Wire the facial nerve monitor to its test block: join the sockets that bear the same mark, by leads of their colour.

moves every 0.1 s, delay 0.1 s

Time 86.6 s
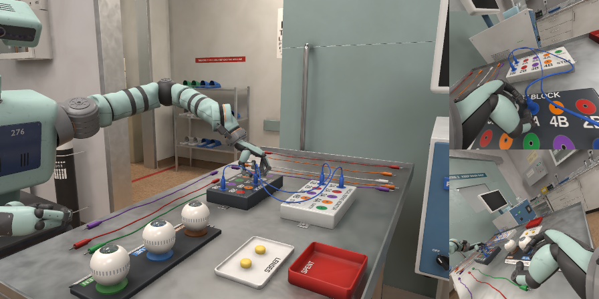C513 R433561389533521592594505465011t515523591i515555591m505537562e325557336 L522573489498592461400497500007t515474590i515446591m505462553e447519559

L499462524501495500500t500503501m500502506
L498468527507491501500m500500505
L497478529511488501500m500499504
L498486530513488502500t500501500
L499489531514487503500
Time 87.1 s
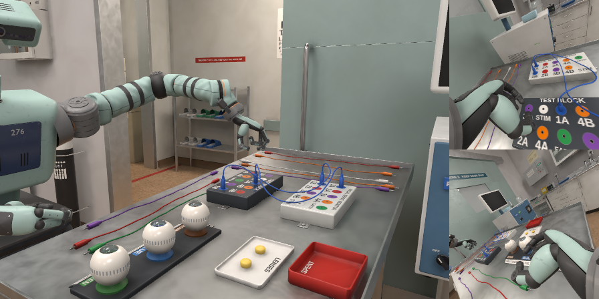C513 R433561389533521592594505465011t515523591i515555591m505537562e326557336 L521559505502597474402497482010t515477591i514444591m505463561e441514563

L499493532514487503500
L498495533514487503500
L498495534514487504500
L499496534514487505500
L500498535513487506500
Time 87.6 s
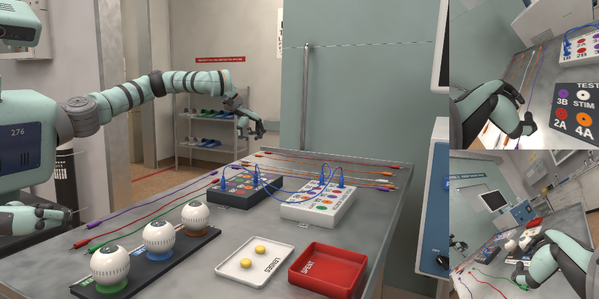C513 R433561389533521592594505465011t515523591i515555591m505537562e326557336 L521557522499600497408498460010t515477590i514444591m505463562e442514562

L500499536513487507500
L499499537513487507500
L499500537512487508500
L499502537512487508500
L500505538512487508500
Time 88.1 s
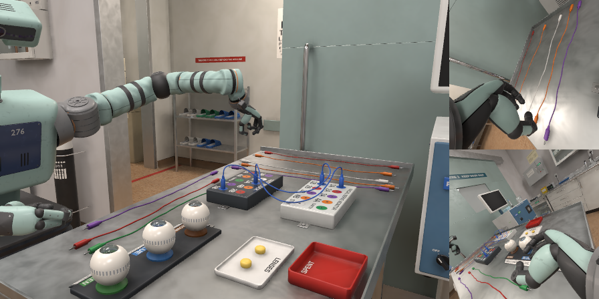C513 R433561389533521592594505465011t515523591i515555591m505537562e326557336 L521557543483597517421497439010t515477590i514444591m505463562e445516560

L500509538512488509500e513506489
L500514538511487510500e514507487
L500522537510487510500
L500529535509488510500
L500531529508490508500
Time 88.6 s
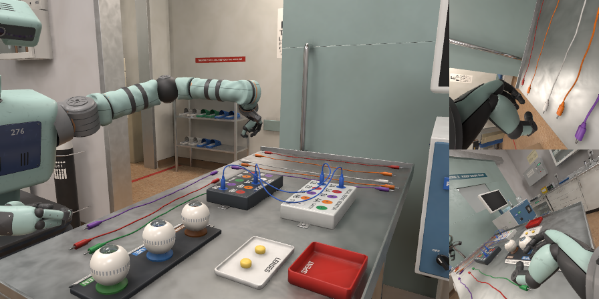C513 R433561389533521592594505465011t515523591i515555591m505537562e326557336 L521567566458586529440498420010t515477590i514444591m505463562e452521554

L499529522506493506500
L499523514504496504500
L499515508502498502500
L498507503
hold
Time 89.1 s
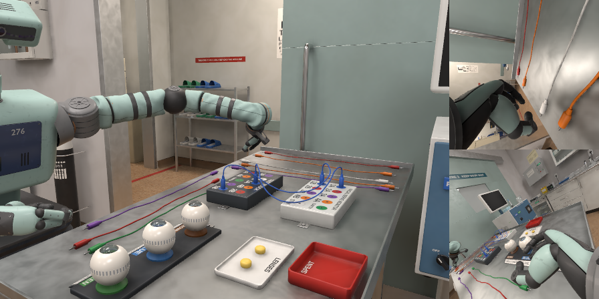C513 R433561390533521592594505465011t515523591i515555591m505537562e325557336 L521578573450581530447499415010t515477590i514444591m505463562e457528549

hold
L499498500
hold
L499499500500499500500
L498502500502499502500
